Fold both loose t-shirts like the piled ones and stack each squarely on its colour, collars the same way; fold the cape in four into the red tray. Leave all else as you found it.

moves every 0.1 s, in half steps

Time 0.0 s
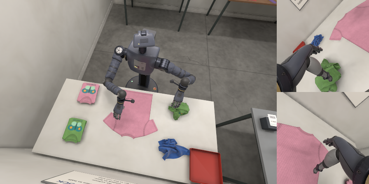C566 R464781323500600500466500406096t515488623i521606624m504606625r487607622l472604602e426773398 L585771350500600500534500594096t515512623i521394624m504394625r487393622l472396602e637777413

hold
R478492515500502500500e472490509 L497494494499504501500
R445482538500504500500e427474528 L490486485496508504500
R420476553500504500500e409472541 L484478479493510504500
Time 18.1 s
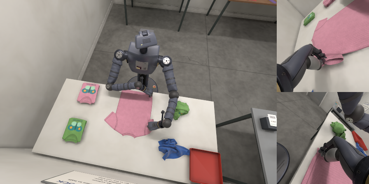C566 R533811386509600499598491484000t515550620i524553626m503548625r488551622l472553609e430791396 L534804299500600500600500501000t515449619i524443626m504444625r488450622l472448609e588774366

R506500500500500503500t498491502i499501500m499505501r500502500l500502500
R508500500t498483503i500508502m499511502r500505500l500507500
R508500500500500503500t498487502i500506501m499507501l500504500
R508500500t499485502i501512502m499510501r500506500l499509500
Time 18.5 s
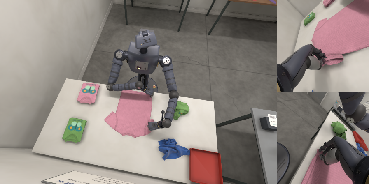C566 R534811386507600499598493484006t513536622i524559627m502556626r488555622l472558609e432790395 L535804299500600500600500501000t515449619i524443626m504444625r488450622l472448609e588774366

R508500500500500503500t501497501i499502500m500503500l500503500
R508500500t501493501i499508500m501508500r500505500l500508500
R510500498500500503500t501500500i498498498m502502499l501502500
R508502500500500503500t501493500i499507499m502507499r500509500l501508500
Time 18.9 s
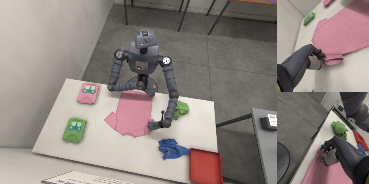C566 R536811386505600499599495484017t514531623i522564627m503562626r488561622l472564609e434790394 L535804299500600500600500501000t515449619i524443626m504444625r488450622l472448609e588774366

R508502500500500503500t501499501i499499499m501501500r500503500l501501500
R508500500500500503500t501493501i499507499m500507500r500509500l500507500
R508500500500500503500t501499501i499500499m500502500r500502500l500502500
R508502500502500504500t501493501i499507499m500507500r500508500l500508500
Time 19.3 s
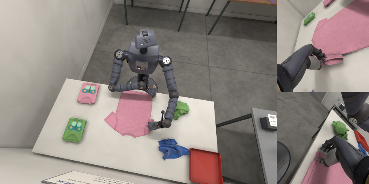C566 R538812386502600499599498484027t515526624i521568626m504568625r488568622l473570609e437789392 L535804299500600500600500501000t515449619i524443626m504444625r488450622l472448609e588774366

R508500500t500499501i500501500m500501500r500501500l500501500
R510500501500500503500t500493500i500507500m500507500r500507500l500507500
R508502500500500503500
R506500500
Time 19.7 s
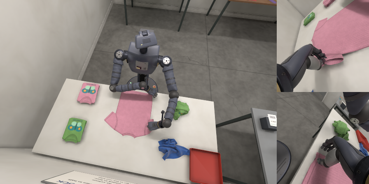C566 R540812385500600500599500484039t515520625i521574626m504574626r488575622l472577609e440789391 L535804299500600500600500501000t515449619i524443626m504444625r488450622l472448609e588774366

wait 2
R500500500
hold
R497506497
R490514493
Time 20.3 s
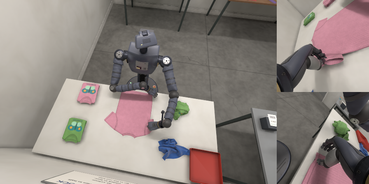C566 R540812385500600500599500484041t515518624i521575626m504575626r488576622l472577609e440789391 L535804299500600500600500501000t515449619i524443626m504444625r488450622l472448609e588774366

R486520492500500497500
R483522492
R489518495
R496514496
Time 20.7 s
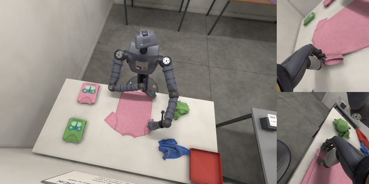C566 R537817384501600500599499484041t515518624i521575626m504575626r488576622l472577609e436791394 L534804299500600500600500501000t515449619i524443626m504444625r488450622l472448609e588774366

R499508499
R500504500
Rt500502500i500498500m500498500r500498500l500498500
hold
R497502500m500499500r500495500l500495500
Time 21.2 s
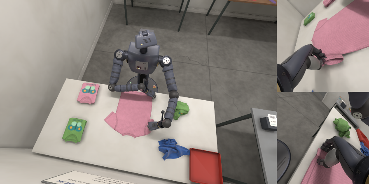C566 R537817383501600500599499484040t515519624i521574626m504574625r488574622l472576609e436791394 L534803299500600500600500501000t515449619i524443626m504444625r488450622l472448609e588774366

Rt500507499i500497499m500499499r500494500l500494500
Rt500501500i500498500m500499500r500498500l500498500
Rt500504500i500497500m500498500r500496500l500496500
R499502501t501507499i500495499m500497500
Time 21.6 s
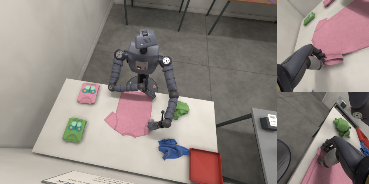C566 R537817383501600500599499484035t515522624i521571626m504572625r488570622l472572609e436791394 L534804299500600500600500501000t515449619i524443626m504444625r488450622l472448609e588774366

Rt501511498i500493499m500496499r500496500l500496500
Rt501508498r500497500l500497500
Rt500504500m500497500r500497500l500497500
Rt500501500r500497500l500497500
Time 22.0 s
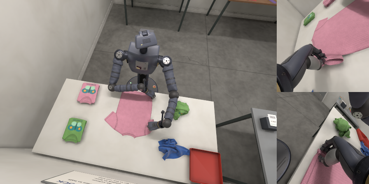C566 R536818384501600500599499484020t516530623i521564625m504568625r488565622l472566609e435791394 L534804299500600500600500501000t515449619i524443626m504444625r488450622l472448609e588774366

R500500500m500498500
Rt500504500i500497500m500497500r500497500l500497500
R497500500
Rt500506499i500496499m500497499
R497502500t500505499i500496499m500497499r500497500l500497500
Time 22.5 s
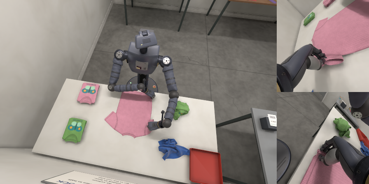C566 R536817384501600500599499484014t516534623i521562624m504565625r488562622l472564609e435791394 L534804299500600500600500501000t515449619i524443626m504444625r488450622l472448609e588774366

Rt500503500m500497500
R499500501t500503499
R499500501t500504499i500498500m500498500r500498500l501498500
Rt500504499i500497500m500498500r500498500
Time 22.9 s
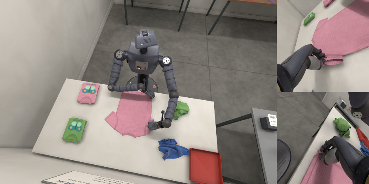C566 R536818384501600500599499484008t516537622i521559624m504562625r488559622l472561609e435791395 L534804299500600500600500501000t515449619i524443626m504444625r488450622l472448609e588774366

R497500500
Rt500503500m500498500r500498500l500498500
R497500500t500504499i499497499m500497499r500498500
Rl500498500
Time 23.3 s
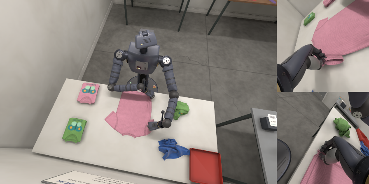C566 R535818384501600500599499484005t515539622i521558624m504560624r488557622l473559609e434791395 L534804299500600500600500501000t515449619i524443626m504444625r488450622l472448609e588774366

Rt501504499i500496500r500498500l500498500
R499500501i500496499
R496500502t501504499
Rt501505499i500496499m500498500r500499500l500499500
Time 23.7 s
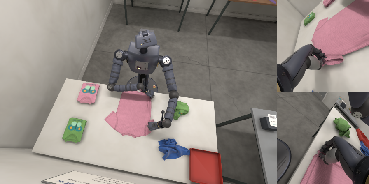C566 R535817384501600500599499484003t515539622i521556624m504559624r488555622l473557609e434791395 L535804299500600500600500501000t515449619i524443626m504444625r488450622l472448609e588774366

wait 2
R500502500i500495499m500497500r500498500l500499500
Rt501506498
Rl500498500
Ri499495498r500498500
Rt501507498m500498499
hold
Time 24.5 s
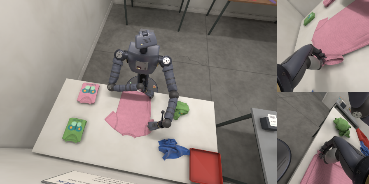C566 R535817384501600500599499484002t515539623i521556625m504557625r488552622l472554609e434791395 L535804299500600500600500501000t515449619i524443626m504444625r488450622l472448609e588774366

R497496500500500497500 L490490502
R496488502498500496500 L477478504
R496484502498500496500 L470470505500500497500
R494482503498500496500 L469470507
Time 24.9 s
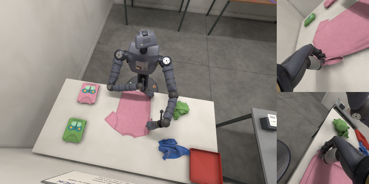C566 R534816384504600499599496484001t515540623i521556625m504557624r488552622l472554609e432791395 L531800300501600500600499501000t515449619i524443626m504444625r488450622l472448609e586773365

R494482503500500494500 L469472507
R493482502 L469474507
R490482502500500494500 L469474507499500499500
R489482503498500493500 L469476507
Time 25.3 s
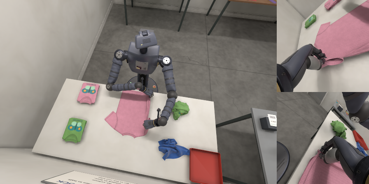C566 R533812384508600499598492484001t515540623i521556625m504557624r488552622l472554609e430790396 L524794301502600500600498501000t515449619i524443626m504444625r488450622l472448609e582771363

R487484505498500490500 L468476505500500497500
R487484505498500490500 L468476505
R486484503498500490500 L468478505
R483486503500500492500 L470480505500500497500
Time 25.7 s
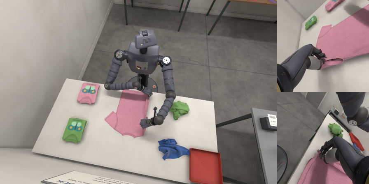C566 R530808385515599497598485484001t515540623i521556625m504557624r488552622l472554609e425791399 L517789302503600500600497501000t515449619i524443626m504444625r488450622l472448609e578768361

R483486503500500492500 L469480507
R480486503498500490500 L469480507500500497500
R486490503 L476486505
hold
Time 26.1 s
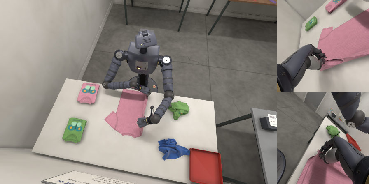C566 R526805386521598497596479484001t515540623i521556625m504557624r488552622l472554609e420791402 L511785303505600500600495501000t515449619i524443626m504444625r488450622l472448609e573765360

hold
hold
hold
hold
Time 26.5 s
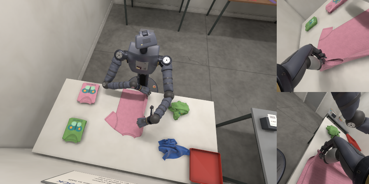C566 R527805386520598497597479484001t515540623i521556625m504557624r488552622l472554609e420791402 L511785303505600500600495501000t515449619i524443626m504444625r488450622l472448609e573765360

hold
hold
R499500501 L499500501
R492500503498500496500 L486506503499498499500
R486500503498500493500 L470512505497496497500
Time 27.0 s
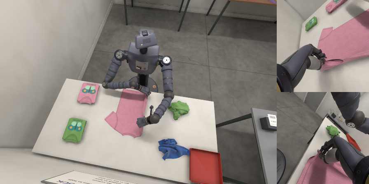C566 R526805386521598496596478484001t516540623i521556625m504557624r488552622l472554609e419791403 L510786303506600500600494502000t515449619i524443626m504444625r488450622l472448609e573765360

R485502505498500493500 L461516507497496494500
R485502505498500493500 L461514507
R485502505500500492500 L465516505497498497500
R486504503500500492500 L466518507496496496500
